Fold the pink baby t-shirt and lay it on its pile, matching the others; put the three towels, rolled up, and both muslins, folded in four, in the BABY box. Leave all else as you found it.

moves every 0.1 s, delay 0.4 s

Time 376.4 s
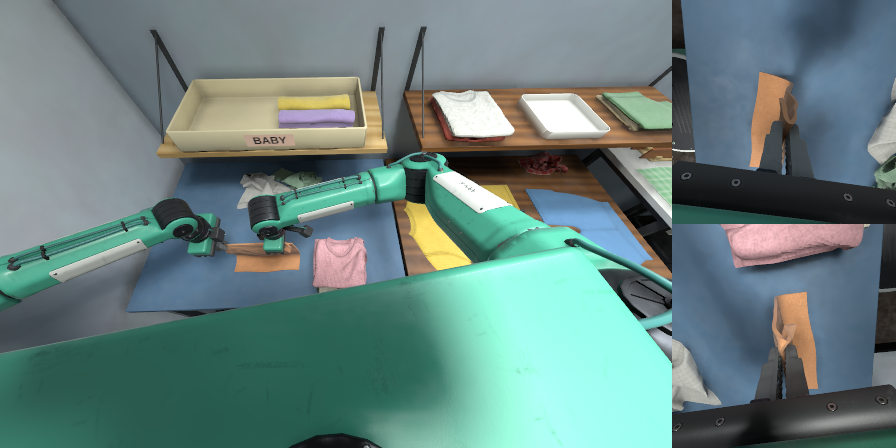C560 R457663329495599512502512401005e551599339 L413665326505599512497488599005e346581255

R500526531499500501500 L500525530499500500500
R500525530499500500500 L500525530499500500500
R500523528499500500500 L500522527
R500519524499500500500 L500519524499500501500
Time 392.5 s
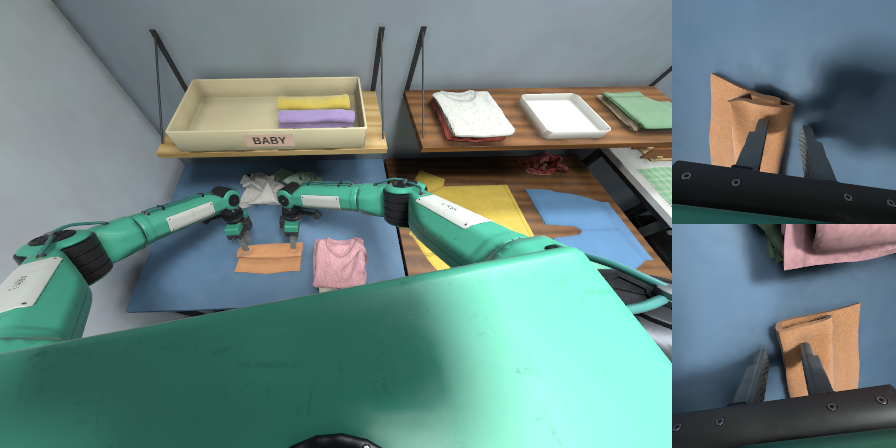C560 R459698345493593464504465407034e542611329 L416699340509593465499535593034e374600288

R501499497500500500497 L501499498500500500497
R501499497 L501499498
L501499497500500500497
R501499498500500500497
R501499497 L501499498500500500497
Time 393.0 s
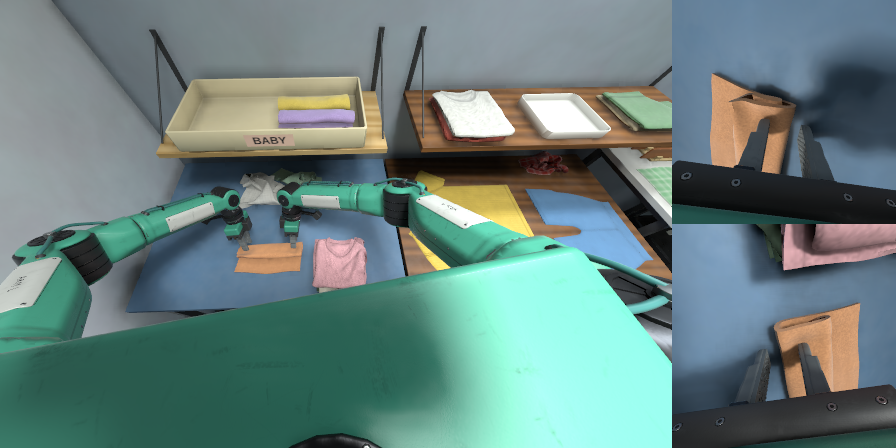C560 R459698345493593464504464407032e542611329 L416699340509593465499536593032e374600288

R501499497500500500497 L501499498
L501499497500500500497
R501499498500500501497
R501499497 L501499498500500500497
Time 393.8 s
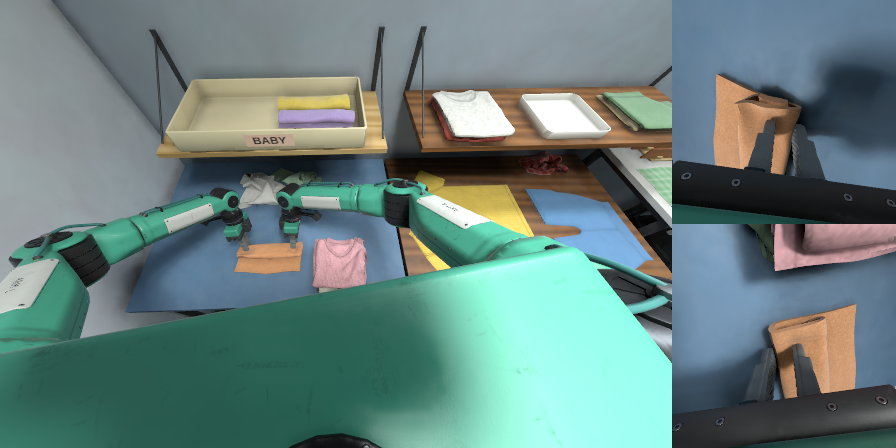C560 R459698343492593464504464407019e543611329 L416699339510593464500536593019e373600287

R502499498500500500497 L501499498
R501499498 L501499498500500500497
R501499498500500500497
L501500499500500500497
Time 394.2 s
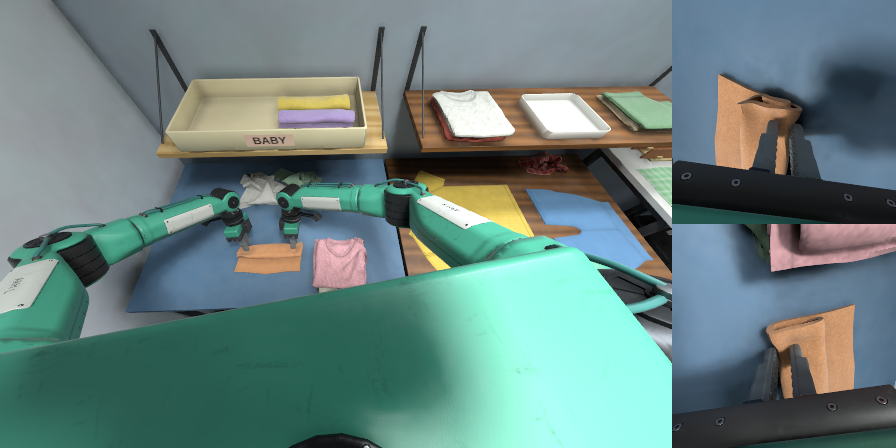C560 R459698343492593464504464407014e543612329 L416699338509593464499536593014e373600287

hold
L501499499
R501499499501500500497 L501498498501500500500e500498502
R501496496506500500506 L500495496506499501500e490493495
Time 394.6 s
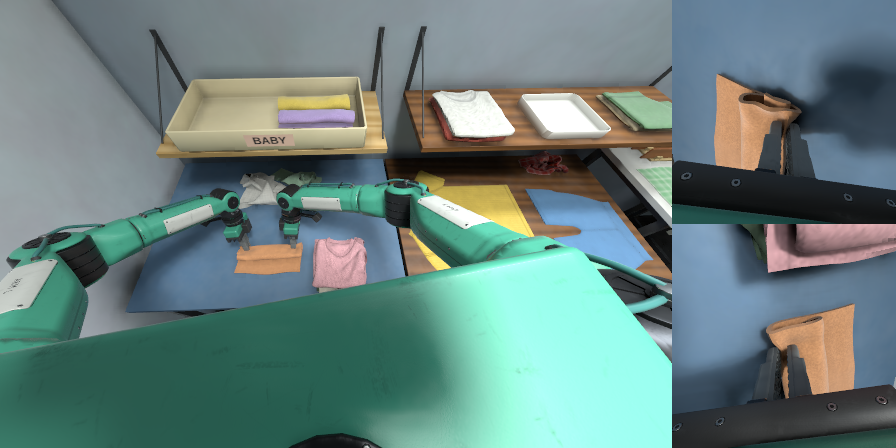C560 R459698342493593464504464407009e543612329 L416699338509593464499536593007e373600287

R502493493511500500506e513492508 L500492494511499501506
R503491491513501501500 L501490490513500500500
R503490490514501501500 L501490488514500500500
R503490487516500500500 L500490487516499501500
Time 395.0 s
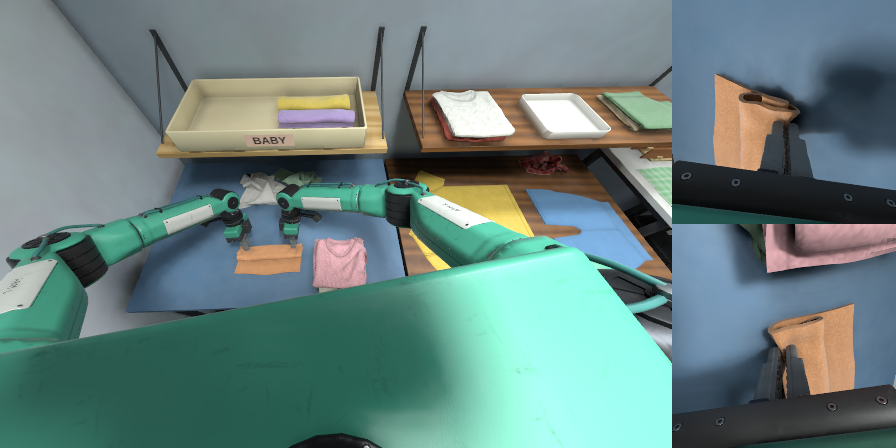C560 R459698342493593464504464407006e544612329 L416699338510593465499536593004e373599287

R502489486518500500506 L500490487518499501500
R503491485518501501500 L500491485518499500500
R503493484518501501500 L501492484518499500500
R503496483518501500500 L501495483518499501500
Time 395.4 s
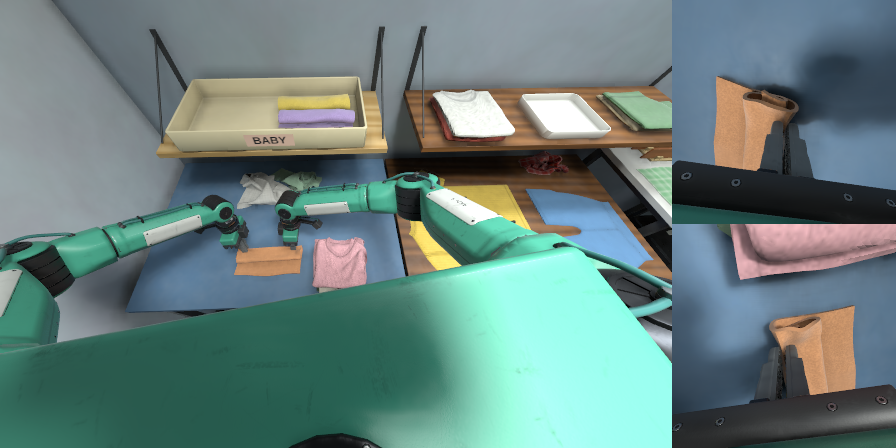C560 R460695339491598482503483402006e551608332 L416696334509598483499518598004e363595278

R503498483517501499500 L500497484518499501500
R502499484516501500500e490503497 L500499484517499501500
R502499484516501500500 L500500484516499501500
R503500484516500500500 L500501484515499501500
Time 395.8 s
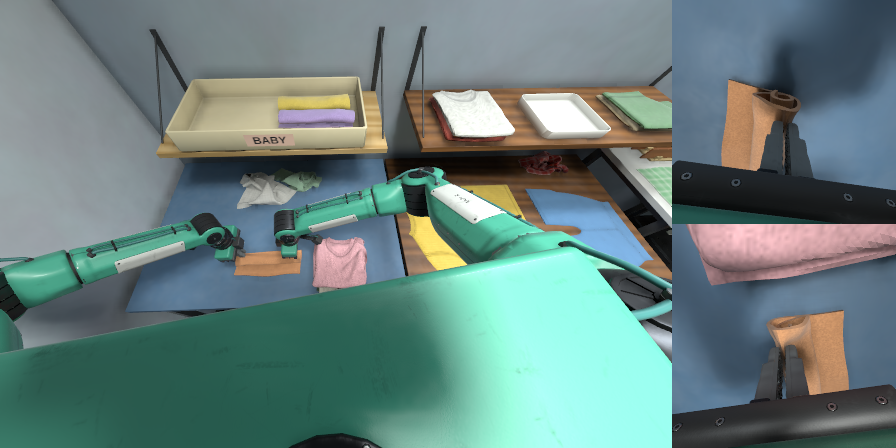C560 R460691333490599509502510400005e553606334 L416692328509599509497491600004e354592265

R503501484515500500506 L501501484515500501500
R502502485514501500500 L501503485515500501500
R501503486513501501500 L500504486514499501500
R502504487511501501500 L500505487512499501500
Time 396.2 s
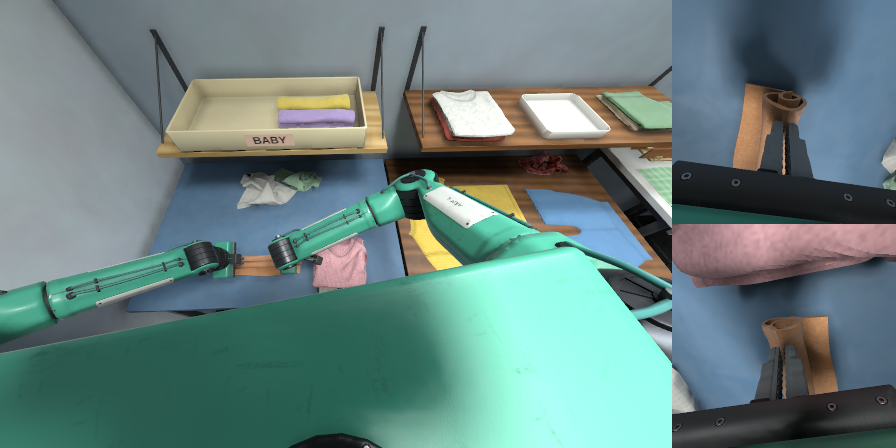C560 R461690326490594534501534406005e550608333 L416691321508594534496466594004e350593252

R502504488510501500500 L500505488510499501500
R502506488508500500500 L500506488508499501500
R502506490507500500500 L500506490507500500500
R502504494 L500504494504500500500
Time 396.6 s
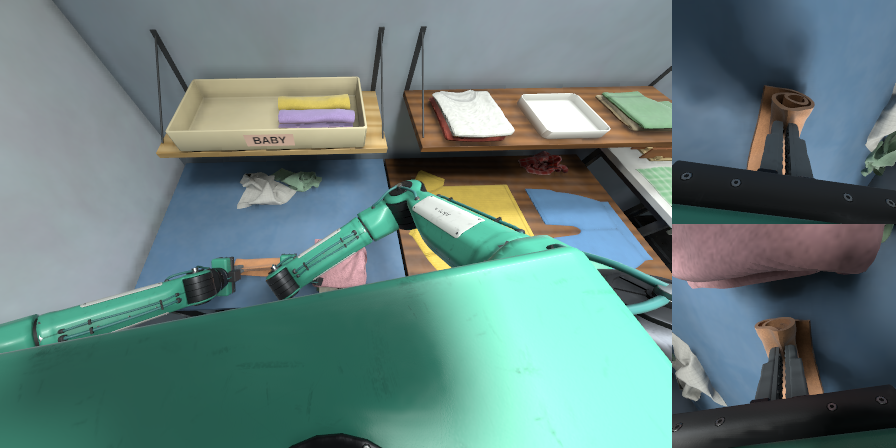C560 R461692320490584553500553415005e545613329 L417693315508584553495447585004e349596241

L500501497
hold
hold
R501496501498500500529 L501496502499500501530
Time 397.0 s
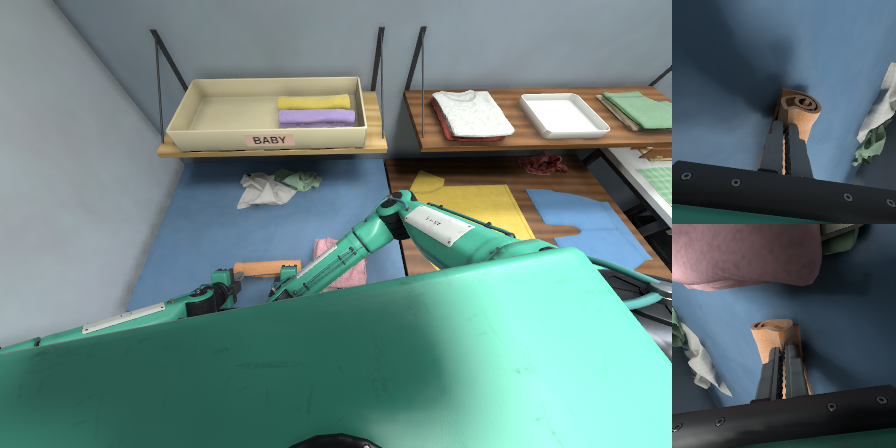C560 R461694315490577563499563423005e541617324 L417695310507577563495437577004e350600234

R499493503496500500500e501492507 L501493503496500501500
R498491503493500500500 L502491503493500500500
R498491500491500499500 L503491501491500500500
R499491499488500499500 L503490500488500500500
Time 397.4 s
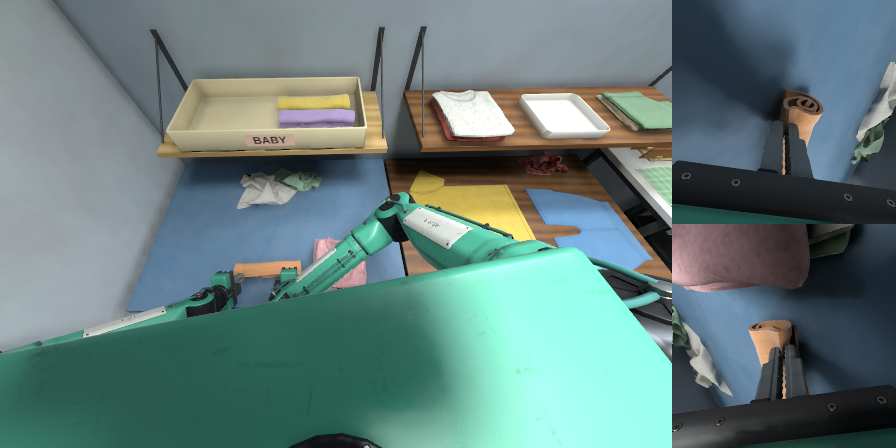C560 R461695314490576564499564423005e540618324 L417696310507576564495436577004e350600233

R498490499486499500500 L503490499485500500500e496486521
R498492499485499500500 L503492499485501500500e498487523
R498494500484500499500 L503494500484501499500
R496497501484500500500 L503497501484501499500
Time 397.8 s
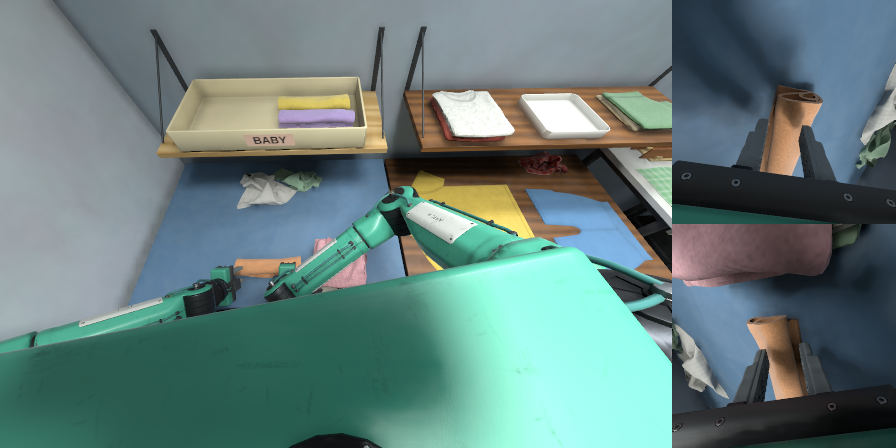C560 R460692315491582556500556417034e542615327 L417693311507582557495444582034e349597237

R496499502485499500500 L504499502485501500500
R496499504485499500500 L505499503485500500500
R495499506485499500500 L504499505485500500500
R495499508485499499500e500494504 L505499507484501500500
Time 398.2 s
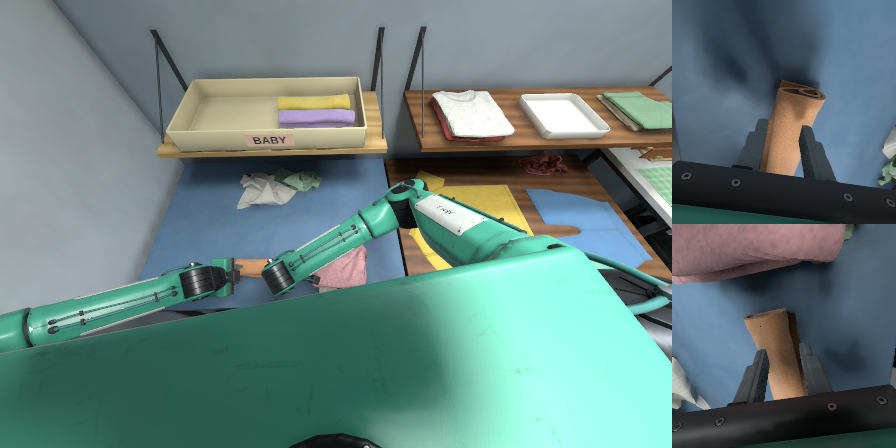C560 R459689315491593536501536407034e546612330 L418690311507593536496464593034e347592245

R496499508486500500500e499495503 L505499508485501499500
R497499505491500500500 L504499505491500499500
hold
hold
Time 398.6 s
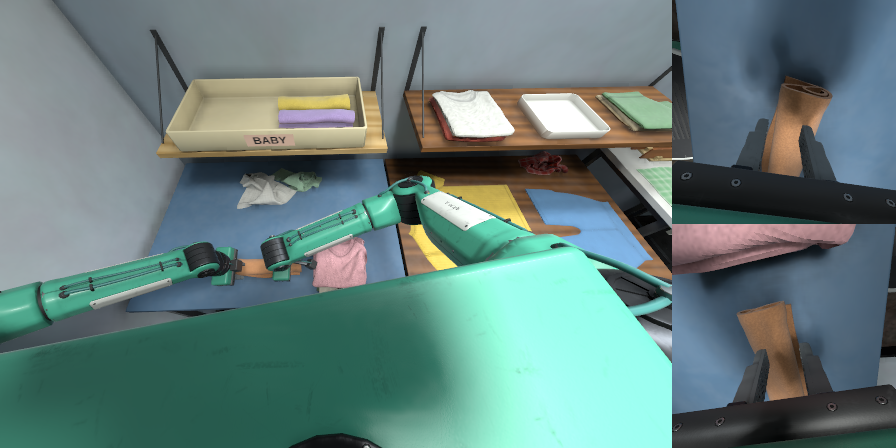C560 R457688317491598516502517401034e549610331 L419690312508598517496483598034e350591255

hold
hold
hold
L502499500
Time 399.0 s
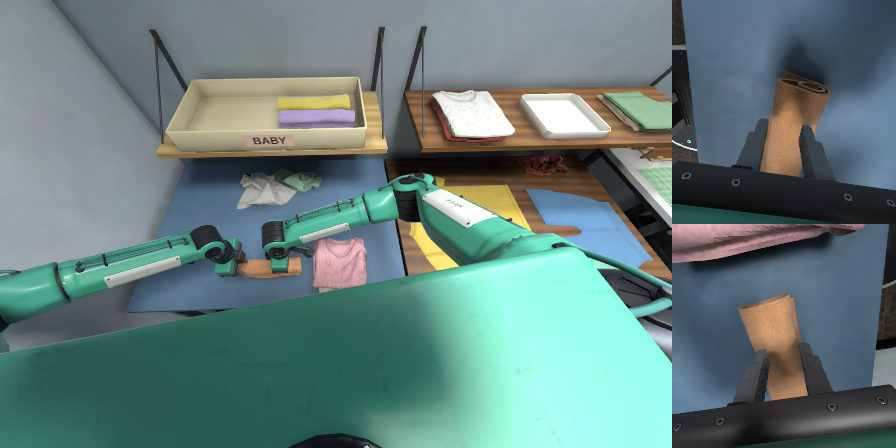C560 R455689319492600500503500400034e548609331 L421690314509600500497500600034e352591261

hold
hold
hold
R501502505500499501540 L500502505500500500540
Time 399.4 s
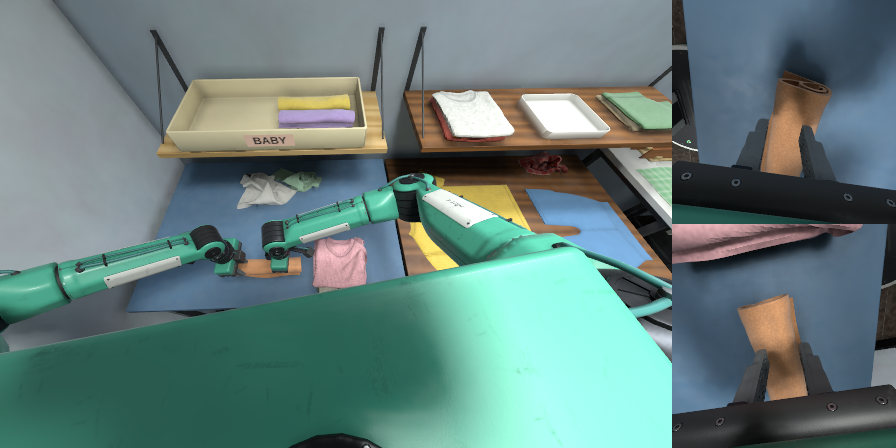C560 R455689319492600500503500400034e548609332 L421690315509600500497500600034e352591262

R500505510500499501540 L500505510500499500540
R500508509500499500540 L501507510500499501533
R500509505500499500521 L501509506500499501500
R501510502 L500511502
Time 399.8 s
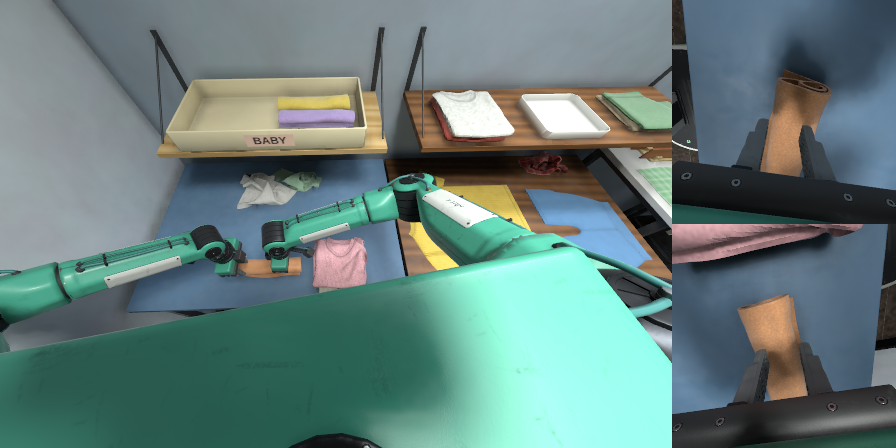C560 R455689320491600500503500400034e549609332 L421690315509600500497500600038e352592262

R501512500 L500513500
R501515499 L501515499
R501516499 L501516499
R501510499 L501510500
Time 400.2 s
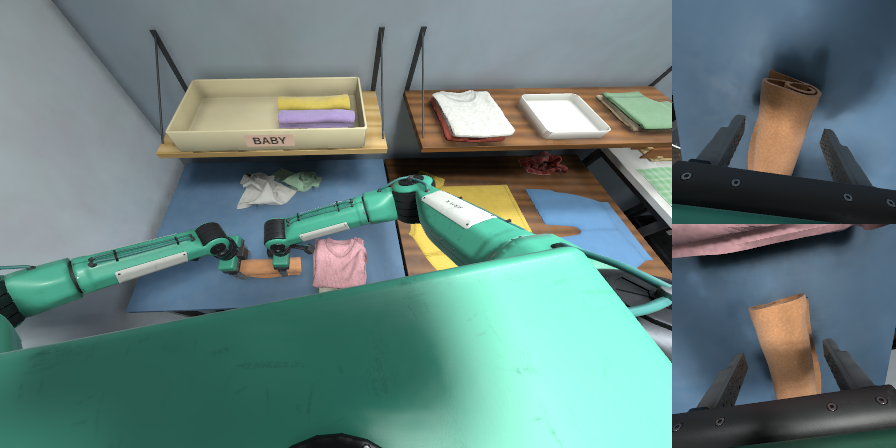C560 R455693323491600499504500400082e548610331 L421694319509600500496500600082e355594264

R501503499
hold
hold
hold
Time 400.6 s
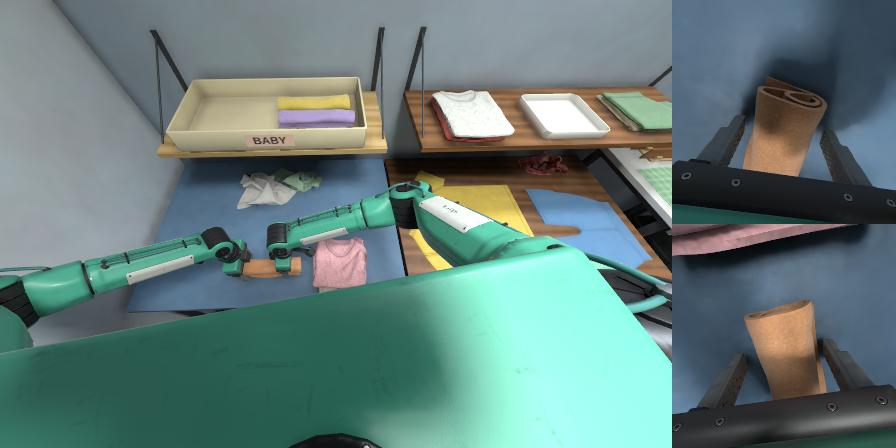C560 R455699323491600500504500400082e547613329 L421701319509600500496500600082e357597265

hold
L500499499
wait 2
L501498499
hold
R501499499500500500460 L501499499500500500460
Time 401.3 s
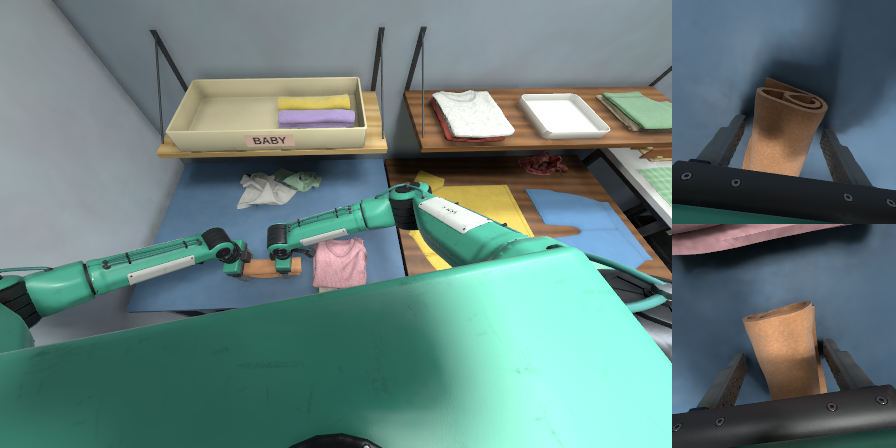C560 R455700323491600500504500400082e547613329 L420701319508600500496500600082e357597265

R501499499500500500460 L501499499500500500460
R500499499500500500460 L501499499500500500460
R500499499500500500490 L501499499500500500490
R501499499500500500492 L501499499500500500490
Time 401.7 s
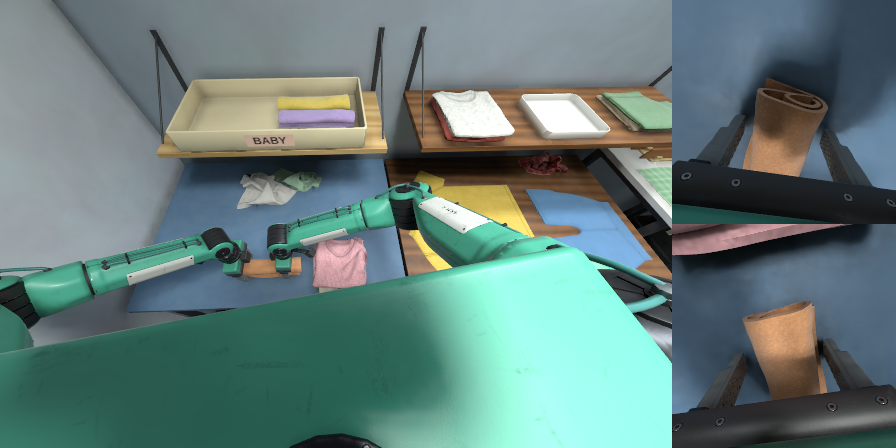C560 R455700323491600500504500400080e547613329 L420701319509600500496500600082e357597265

hold
hold
hold
hold
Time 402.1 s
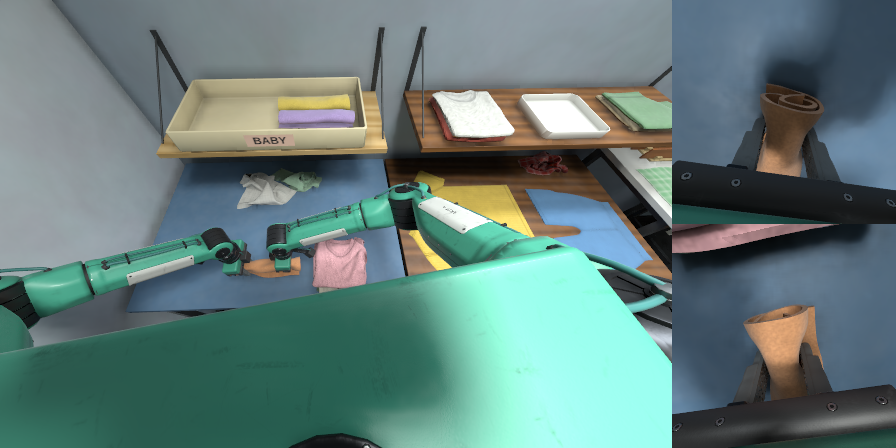C560 R455700323491600500504500400038e547613329 L420701319509600500496500600044e357597265

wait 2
R501499499500500500504 L501499500500500500504
hold
R501499499500500500497 L501499500500500500496
hold
R501499500500500500497 L501499499
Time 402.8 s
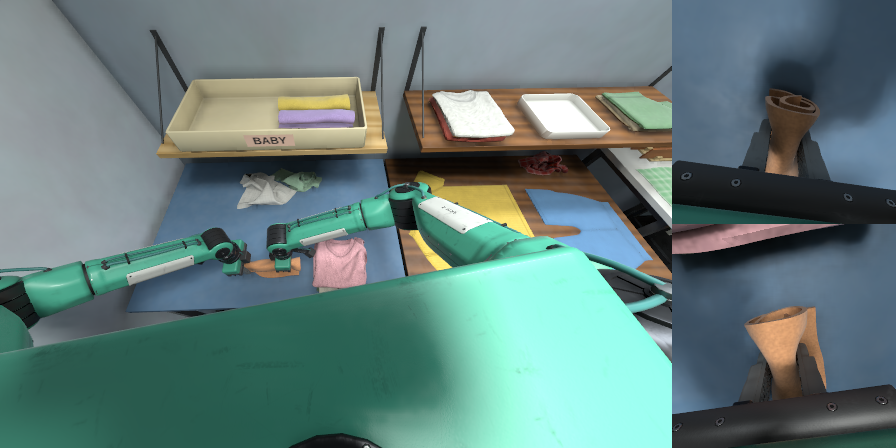C560 R455700323492600500504500400026e547613329 L420701319509600500496500600028e357597265

R501499500500500500490
hold
R501499499500500501508
hold
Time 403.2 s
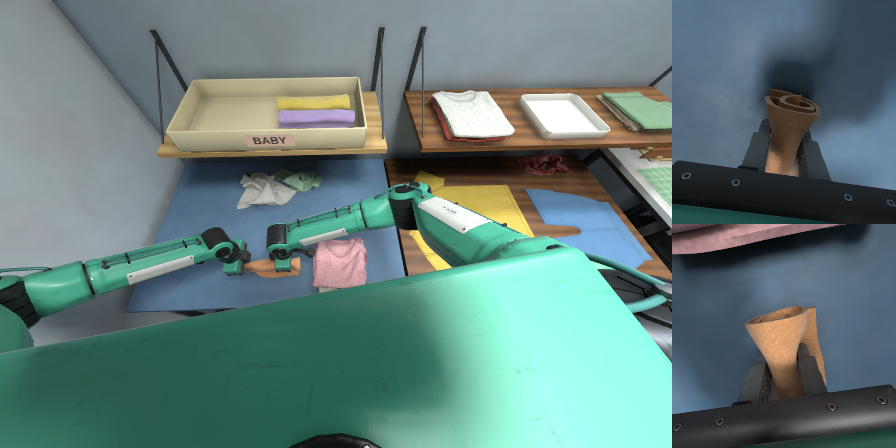C560 R455700323492600499504500400025e547613329 L420701319509600500496500600027e357597265

hold
hold
R501490498 L500489499
R501480498 L500479500
